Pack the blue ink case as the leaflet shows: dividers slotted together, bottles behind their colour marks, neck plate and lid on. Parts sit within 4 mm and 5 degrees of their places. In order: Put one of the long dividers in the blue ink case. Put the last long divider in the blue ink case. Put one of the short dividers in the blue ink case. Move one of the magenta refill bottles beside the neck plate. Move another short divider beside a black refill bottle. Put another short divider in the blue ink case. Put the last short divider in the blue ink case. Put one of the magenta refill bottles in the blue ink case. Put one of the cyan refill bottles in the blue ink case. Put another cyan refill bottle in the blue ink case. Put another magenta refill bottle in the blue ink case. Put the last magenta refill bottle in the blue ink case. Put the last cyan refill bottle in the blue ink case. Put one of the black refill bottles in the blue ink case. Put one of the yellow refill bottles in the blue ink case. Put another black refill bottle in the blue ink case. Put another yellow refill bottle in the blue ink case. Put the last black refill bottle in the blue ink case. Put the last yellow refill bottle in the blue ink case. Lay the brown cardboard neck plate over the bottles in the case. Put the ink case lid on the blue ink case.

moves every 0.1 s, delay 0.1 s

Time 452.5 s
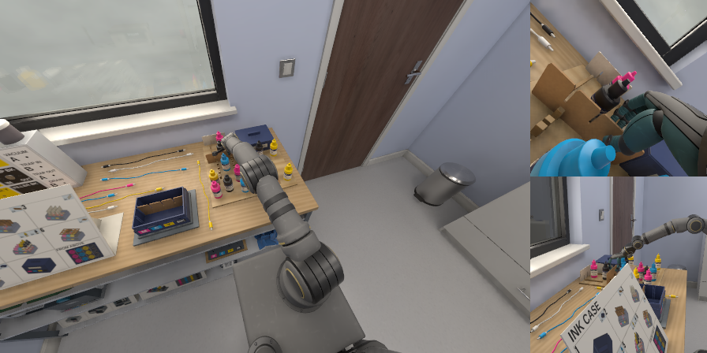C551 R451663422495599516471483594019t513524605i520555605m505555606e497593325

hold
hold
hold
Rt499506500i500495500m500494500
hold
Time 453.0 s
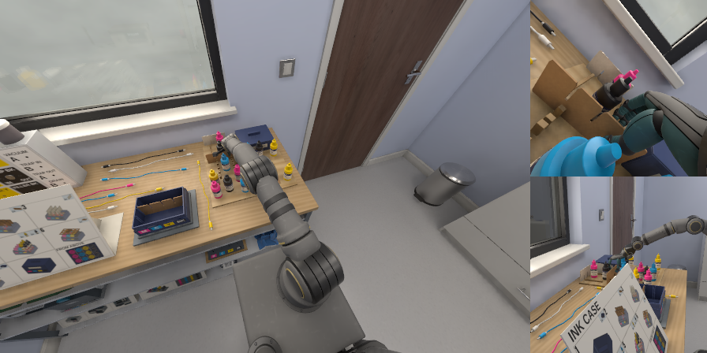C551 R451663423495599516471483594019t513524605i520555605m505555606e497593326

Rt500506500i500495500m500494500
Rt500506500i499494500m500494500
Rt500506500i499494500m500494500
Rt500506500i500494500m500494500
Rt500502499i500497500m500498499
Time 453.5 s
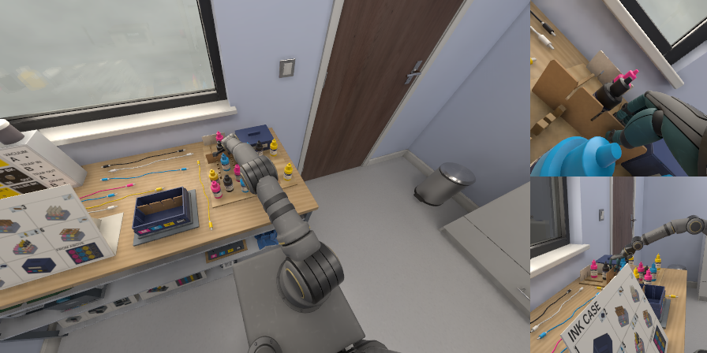C551 R451663423495599516471483594001t513532605i520546606m505546606e497593326

Rt501506498i500498499m500497498
Rt501510496i499497498m500496497
Rt501512496i499496498m500495497
Rt501511496
Rt501512496i499495498m499494497
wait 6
R501491500
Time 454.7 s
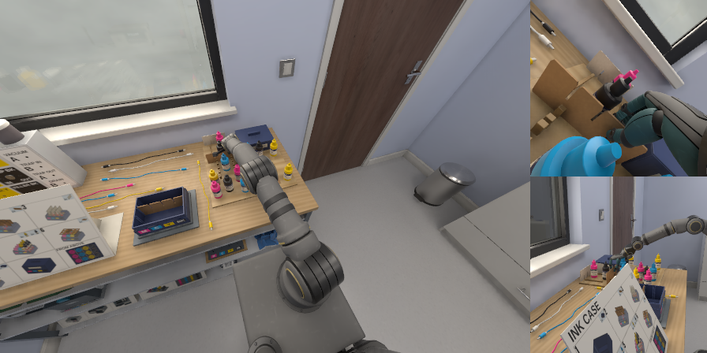C551 R451663423495599516471483594000t513534605i520545605m505545605e497593326

R501477500
R500459499
R498444496499500500500
R495436490498500500500
R490435481497500499500
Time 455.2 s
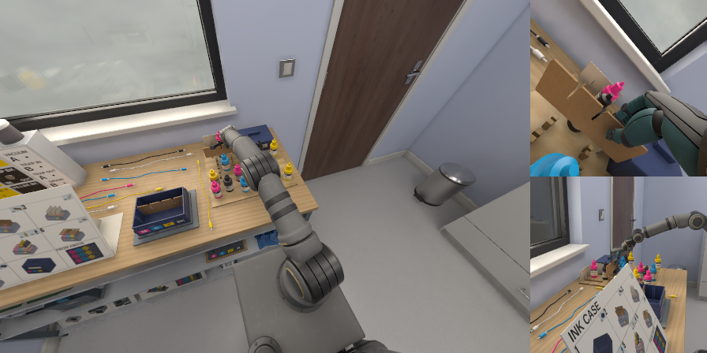C551 R451650422495599516471483594000t513534605i520545605m505545605e498588324

R484441470
R478451460498500499500
R473464450498500499500
R470476444497500499500
R468487440
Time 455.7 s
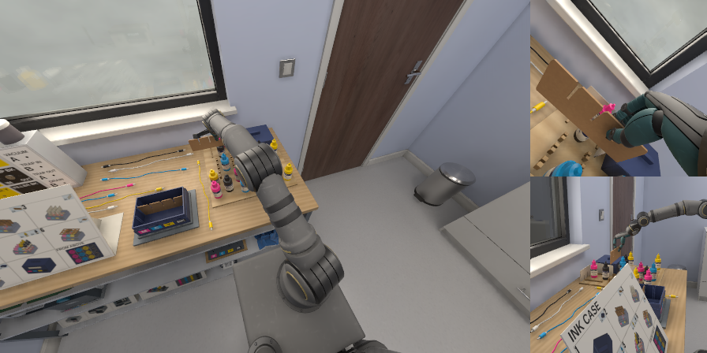C551 R444630410496599514471486595000t513534605i520545605m505545605e497573314

R467494439497500499500
R466498438
R466499438497500499500
R466500438
R467500439497500499500
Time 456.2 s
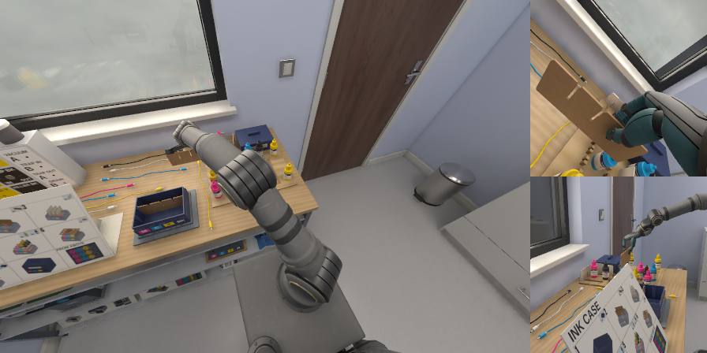C551 R429626382497599510471489595000t513534605i520545605m505545605e493564298

R467500439497500499500
R467499439e495495477
R467501438497500499500
R467502438
R468510440497500500500
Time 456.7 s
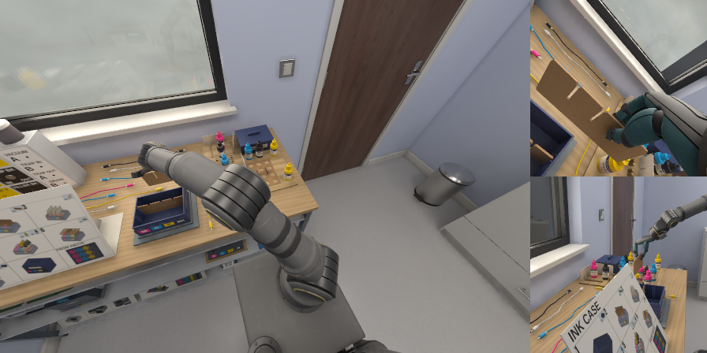C551 R415627356498600507471493595000t513534605i520545605m505545605e490561287

R469519444497500500500
R475529455
R483536469498500499500
R492532483
R498521494
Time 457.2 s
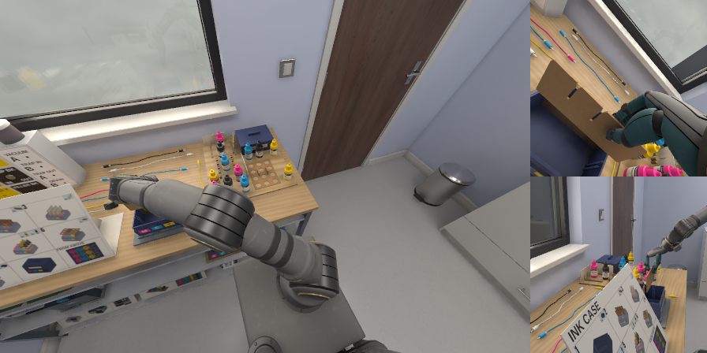C551 R405637336499600504471496595000t513534605i520545605m505545605e484564280

hold
hold
hold
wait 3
Rt502512496i498494498
hold
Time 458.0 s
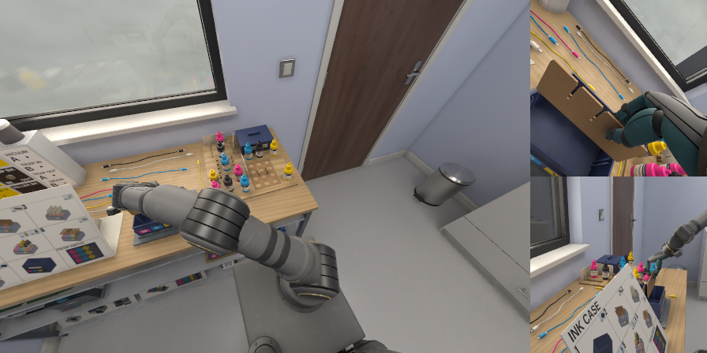C551 R404641335499600504470496595000t513534605i520545605m505545605e482566279

R501499501
hold
hold
R501500501500499502500
R503501500501499506500
R504503500502498509500
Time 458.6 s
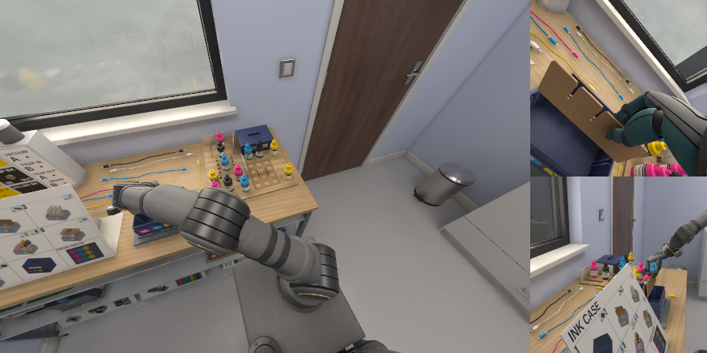C551 R404641335498600504470496595000t513534605i520545605m505545605e482566279

R505503499503498511500
R504504499502498510500
R503505499
R502507500501500503500
R501507501
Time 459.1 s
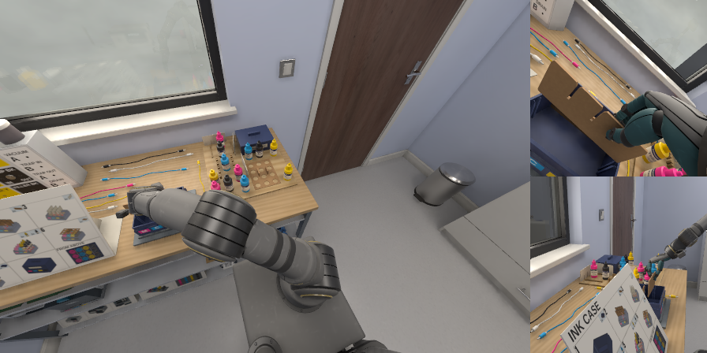C551 R405642335486599506469490594000t513534605i520545605m505545605e485563276

R502506501
R503505502500500498500
R502504502501500497500
R500504501501500495500
R498504499502500494500
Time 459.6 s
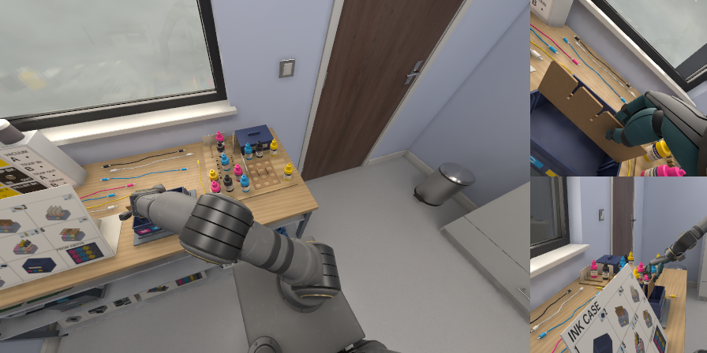C551 R406645335487599507469489594000t513534605i520545605m505545605e484564276

R497505499502500494500
R498506499502500495500
R499506500
R500507500
R500506501
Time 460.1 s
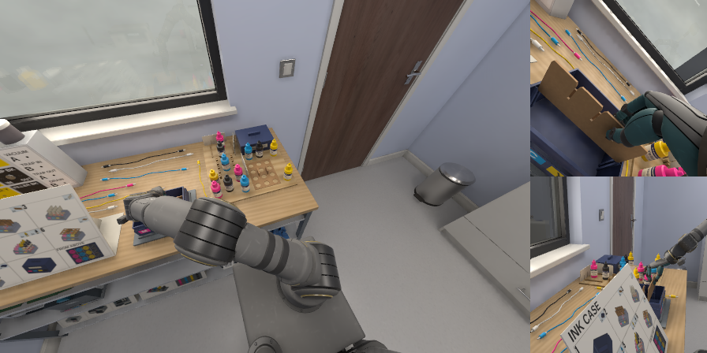C551 R405647334494599510468489594000t513534605i520545605m505545605e481567276

R500507501
R500507501
R501507501
R501507501
R501507501
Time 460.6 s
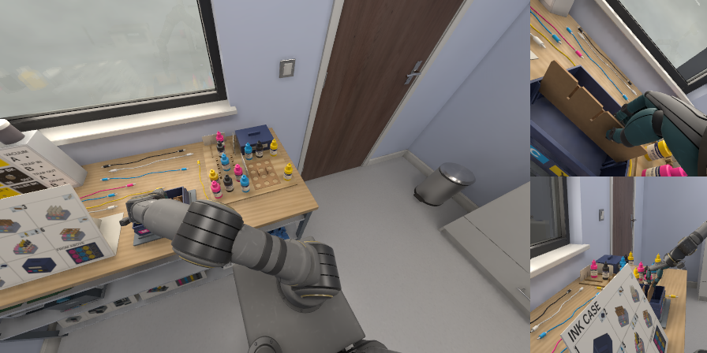C551 R405650335494599510468489594000t513534605i520545605m505545605e480568275

R501507500
R501507500
R501507500
R501507501
R500506501
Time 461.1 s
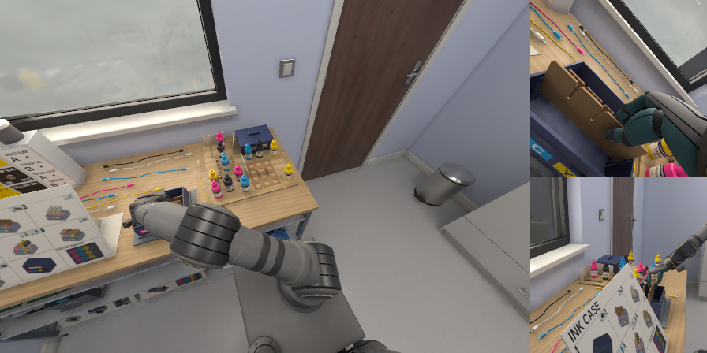C551 R405654334495599510468489594000t513534605i520545605m505545605e479570275

R501506501
R501507500
R501507500
R500507500
R500507501
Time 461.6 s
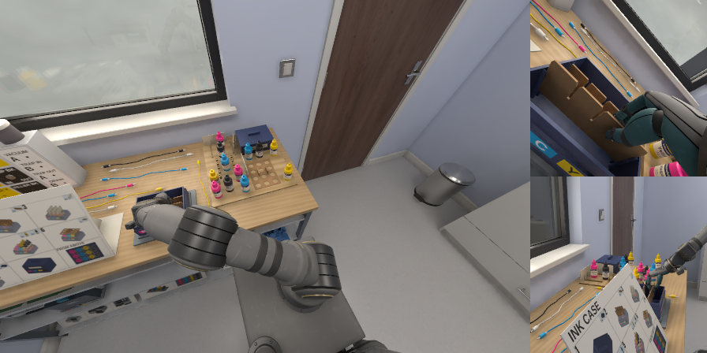C551 R405657334495599510468489594000t513534605i520545605m505545605e477571275

R501507501
R501507501
R501507501
R501507501m500495498
R501506500
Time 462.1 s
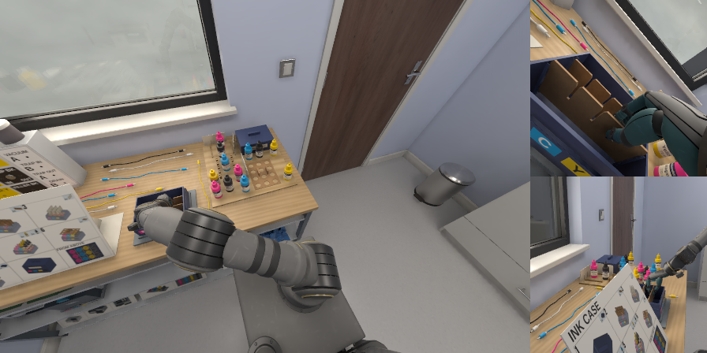C551 R405660335495599510468489594000t513534605i520545605m505545605e476573275

R501504500
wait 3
R500500501t501508497i499496498m499497498
Rt500502500i500499500m500499500
Rt500499500i500501500m500501500
R501496501t500499500i500502500m500502500
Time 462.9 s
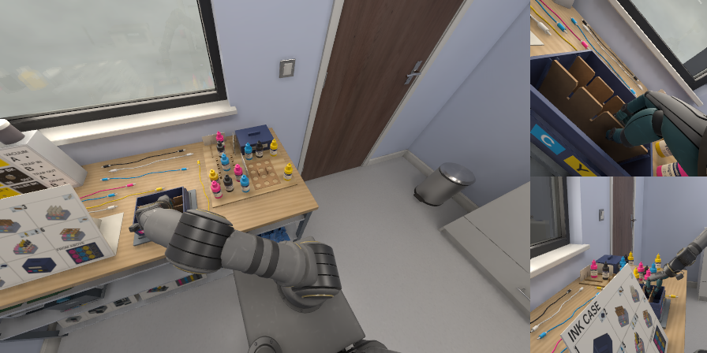C551 R404661335494599510468489594000t513533605i520545605m506545606e475574274

R501482501500497500500t500498500i500502500m500502500
R503464502500494499500t500498500i500503500m500503500
R507448507500487498500t500493499i500506500m500506500
R514442513500482497500t500492500i500508500m500508500
R523446524500478496500t500493500i500506500
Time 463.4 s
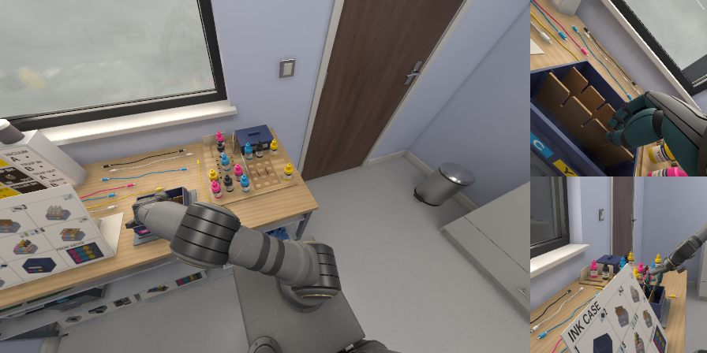C551 R405652335495599510462489592007t513530605i520549606m506549606e480568276

R532455532500476496500
R540468540500476496500t500499500
R545479544501476496500
R547489546501476496500
R548495547502476496500
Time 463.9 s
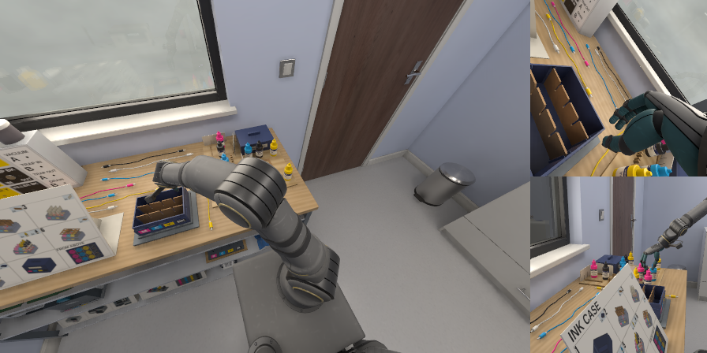C551 R418635348497600509434492575019t513523605i520555606m506556606e498556288

R549498548502476496500
R550499549502476497500
R549499549502476497500
R549499549502476498500
R549498549503476498500
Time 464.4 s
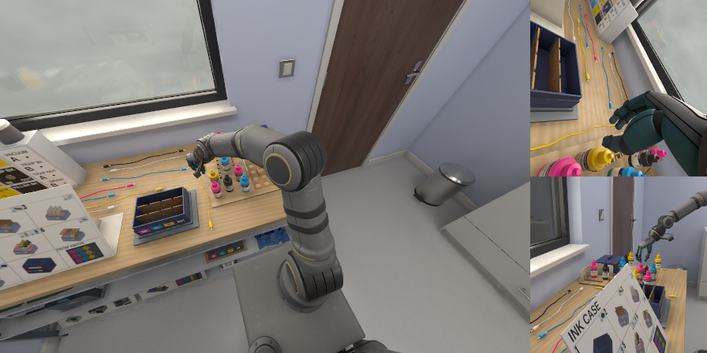C551 R437634367500599511412494548019t513523605i520555606m506556606e516557305

R550499548503476498500
R550501548503476498500
R549504547503476498500
R548511546503476498500
R546520544504476498500
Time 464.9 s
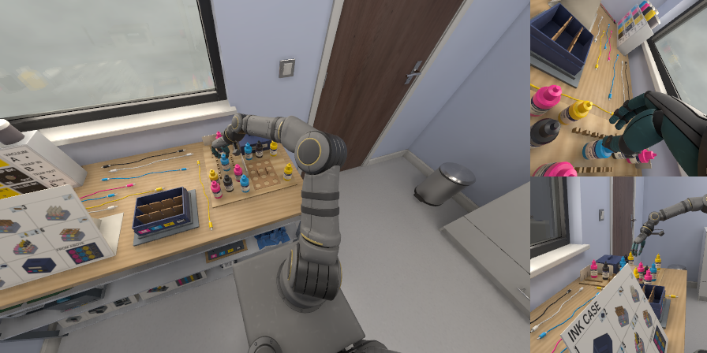C551 R457634387498599514401496515019t513523605i520555606m506556606e532569321

R540533538504476498500
R533543531504477498500
R522548521504479499500
R513545512503482499500
R506531505502488499500
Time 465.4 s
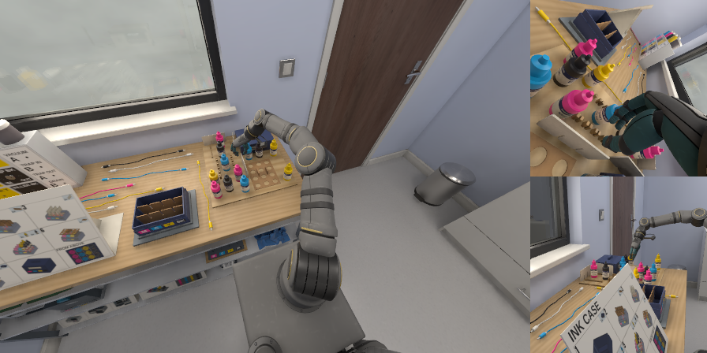C551 R472647402495598518402498481019t513523605i520555606m506556606e534589332

R502516501
hold
hold
hold
hold
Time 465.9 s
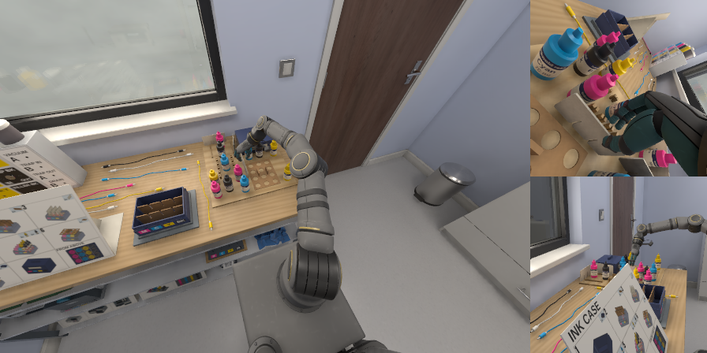C551 R473655403493598519404499470019t513523605i520555606m506556606e532596335

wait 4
R500501498
R500504496501500500500
R500510497
R500516498
R500520500
R500519500
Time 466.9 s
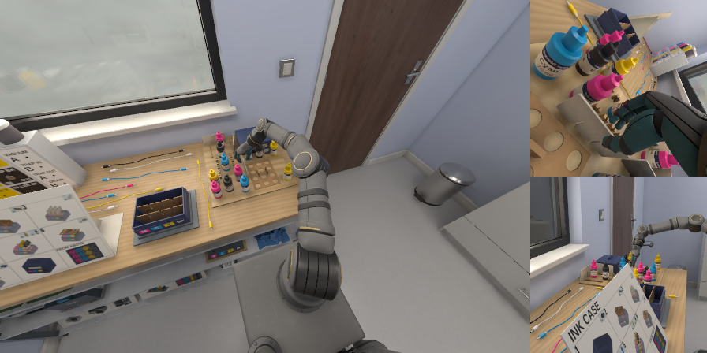C551 R473658403494598520404500471019t513523605i520555606m506556606e533596335

R500513500
hold
hold
hold
hold
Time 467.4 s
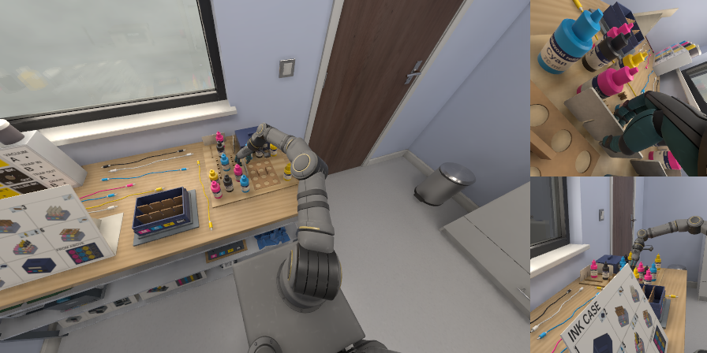C551 R473663403494598520404500470019t513523605i520555606m506556606e533598335

Rt500507500i500494500m499494500
hold
Rt500507500i500494500m500494500
Rt500507499i500494499m500494499
Rt500506499i500494499m500494499
Rt500506500i500494500m500494500
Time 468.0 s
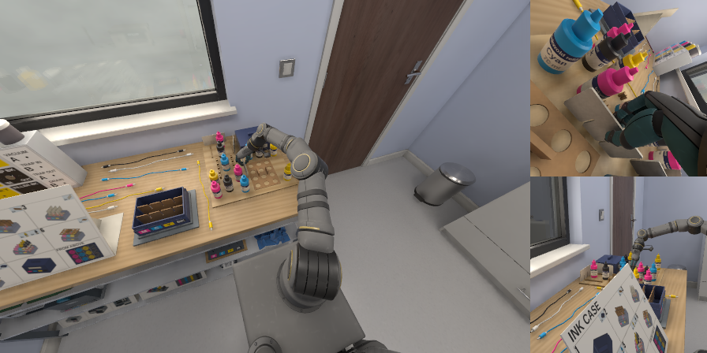C551 R473663403494598520404500471003t513532605i520547605m505548606e533598335

Rt500500499i500498500m500499500
Rt500505498i499499499m500499499
Rt501509496i498498498m500497497
Rt501512495i498497498m499496497
Rt501510496i499496498
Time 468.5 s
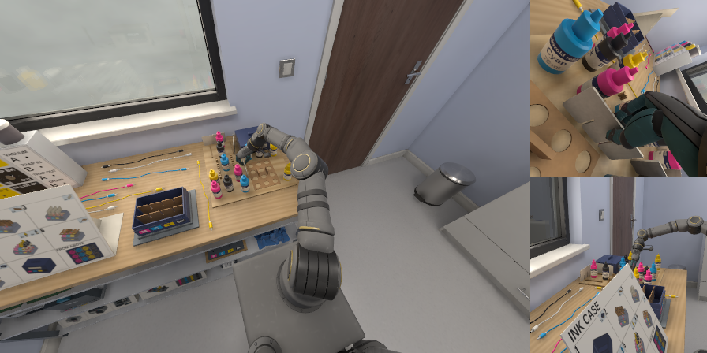C551 R473663403494598520404500471000t513534604i520546605m506546605e533598335

Ri499495498m499495498
Rt501509497
hold
R500491500
R500476500
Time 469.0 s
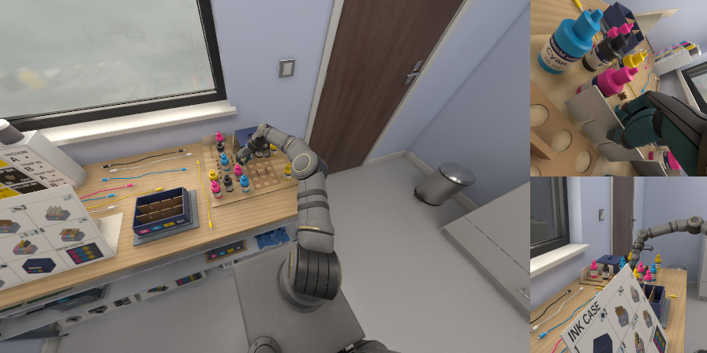C551 R473663403494598520404500471000t513534604i520546605m505545605e533598335

R500458499
R498442497
R495433494
R490430490
R482433484
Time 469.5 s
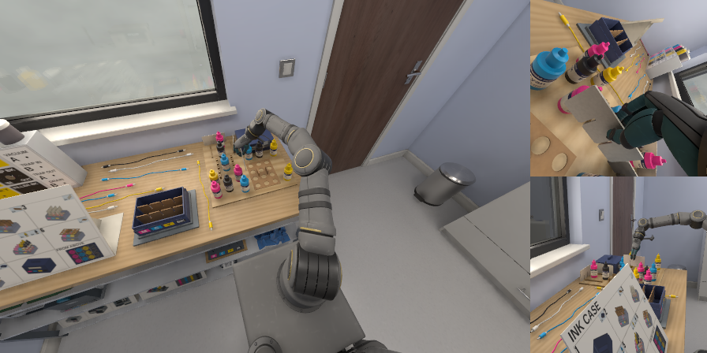C551 R472644402494598520404500471000t513534604i520546605m505546605e533590333

R474438477
R465449469
R457461461
R451475456e493475484
R448487453
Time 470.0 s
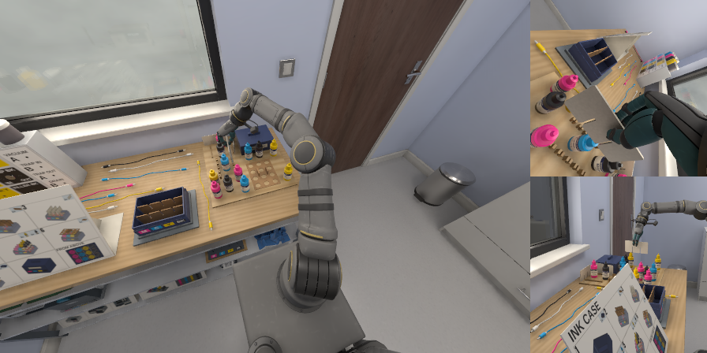C551 R459621390494598520404500471000t513534604i520546605m505545605e530576327

R447495452
R446499452
R445499451
R445499452
R445500452
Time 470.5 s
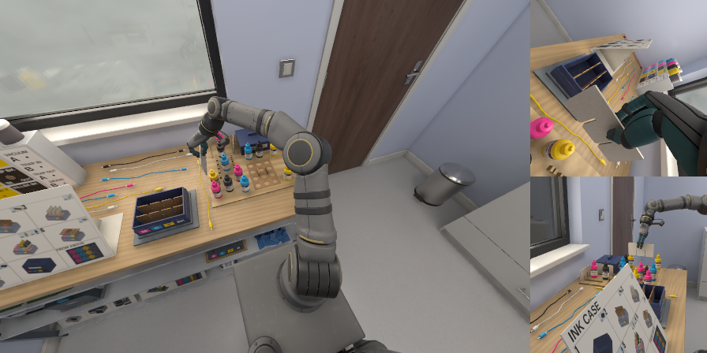C551 R439619372494598520404500471000t513534604i520546605m505545605e524569321

R446501452
R447505452500499501500
R447510453
R452523457
R459538464
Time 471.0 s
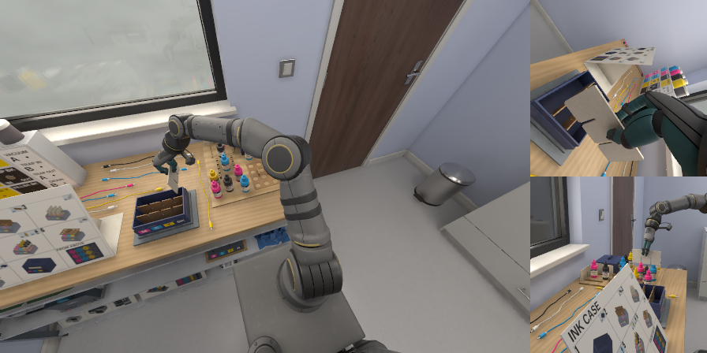C551 R417621352494598520405500470000t513534604i520546605m505545605e513566316

R472548475
R485549486
R495539495
R499523499
R501509500t500509497
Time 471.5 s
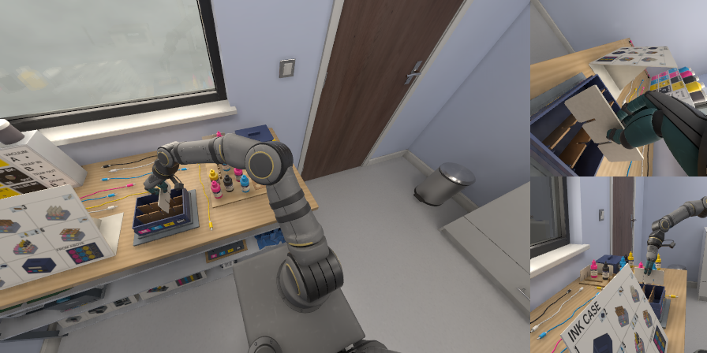C551 R405639341493598520405500470000t513534604i520546605m505545605e504571316

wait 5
R501499501
hold
hold
R501500502497499501500
R502501503493498502500
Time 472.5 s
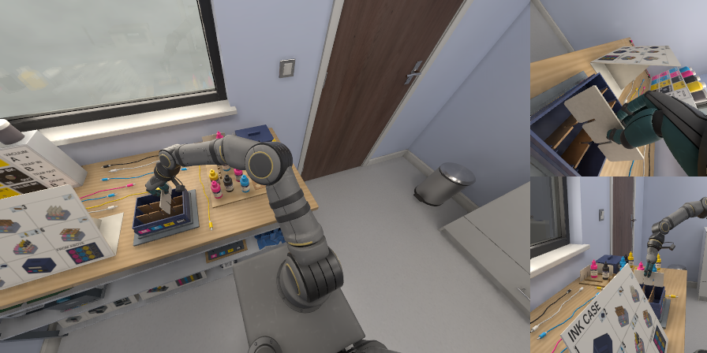C551 R405640341493598520405499470000t512534604i520546605m505546605e503572317

R502502506489497503500
R502501506488496504500
R502503506489497504500
R501504503
R501506501
